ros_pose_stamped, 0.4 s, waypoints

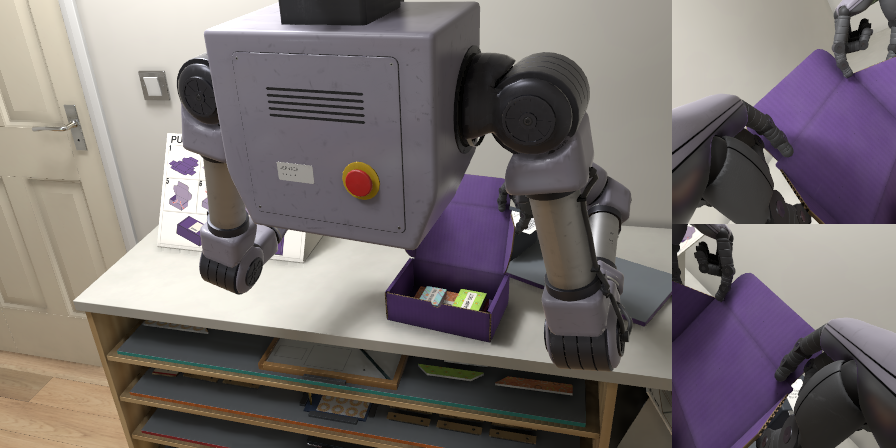R 470 -106 197, 20 29 -94, 75 57 33, 30, tips 16 15 124, 23 78 125, 5 44 75, -11 40 67, -27 38 59. L 471 105 198, 20 -29 -94, -74 58 -34, 30, tips 15 -16 124, 23 -78 126, 5 -44 75, -11 -40 66, -27 -38 59. Base. Camera -710 -360 829, 77 43 -47, 44 -89 -9
right_pose: {position: {x: 0.4703, y: -0.1063, z: 0.1974}, orientation: {x: 0.429, y: 0.886, z: 0.174, w: 0.028}}
right_gripper: {position: 0.0305}
right_thumb: {thumb_x: 0.0155, thumb_y: 0.0151, thumb_z: 0.1238}
right_index: {index_x: 0.0233, index_y: 0.0776, index_z: 0.1255}
right_middle: {middle_x: 0.0050, middle_y: 0.0436, middle_z: 0.0747}
right_ring: {ring_x: -0.0113, ring_y: 0.0399, ring_z: 0.0666}
right_little: {little_x: -0.0271, little_y: 0.0377, little_z: 0.0592}
left_pose: {position: {x: 0.4711, y: 0.1051, z: 0.1981}, orientation: {x: -0.424, y: 0.888, z: -0.175, w: 0.029}}
left_gripper: {position: 0.0299}
left_thumb: {thumb_x: 0.0151, thumb_y: -0.0159, thumb_z: 0.1243}
left_index: {index_x: 0.0233, index_y: -0.0781, index_z: 0.1259}
left_middle: {middle_x: 0.0050, middle_y: -0.0435, middle_z: 0.0746}
left_ring: {ring_x: -0.0113, ring_y: -0.0398, ring_z: 0.0660}
left_little: {little_x: -0.0271, little_y: -0.0378, little_z: 0.0591}
base: {forward: 0.0000, left: 0.0000, turn_left: 0.000}

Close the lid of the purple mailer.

right_pose: {position: {x: 0.4701, y: -0.1100, z: 0.2069}, orientation: {x: 0.413, y: 0.851, z: 0.317, w: 0.071}}
right_gripper: {position: 0.0447}
right_thumb: {thumb_x: 0.0175, thumb_y: 0.0061, thumb_z: 0.1248}
right_index: {index_x: 0.0247, index_y: 0.0882, index_z: 0.1256}
right_middle: {middle_x: 0.0050, middle_y: 0.0436, middle_z: 0.0750}
right_ring: {ring_x: -0.0114, ring_y: 0.0399, ring_z: 0.0659}
right_little: {little_x: -0.0274, little_y: 0.0378, little_z: 0.0586}
left_pose: {position: {x: 0.4709, y: 0.1081, z: 0.2076}, orientation: {x: -0.408, y: 0.854, z: -0.316, w: 0.066}}
left_gripper: {position: 0.0445}
left_thumb: {thumb_x: 0.0171, thumb_y: -0.0069, thumb_z: 0.1243}
left_index: {index_x: 0.0243, index_y: -0.0891, index_z: 0.1249}
left_middle: {middle_x: 0.0050, middle_y: -0.0431, middle_z: 0.0747}
left_ring: {ring_x: -0.0114, ring_y: -0.0397, ring_z: 0.0660}
left_little: {little_x: -0.0273, little_y: -0.0379, little_z: 0.0589}
base: {forward: -0.0007, left: 0.0000, turn_left: 0.000}
